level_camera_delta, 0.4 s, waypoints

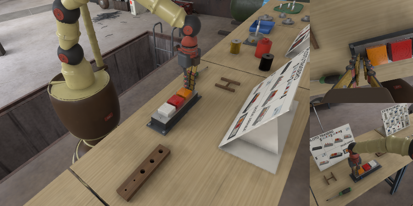R 111 561 764, 1 100 0, -77 0 -63, 8. Base. Camera 628, -5 65 76, 100 8 0

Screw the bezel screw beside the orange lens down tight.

R506500502501601500497 B500500500
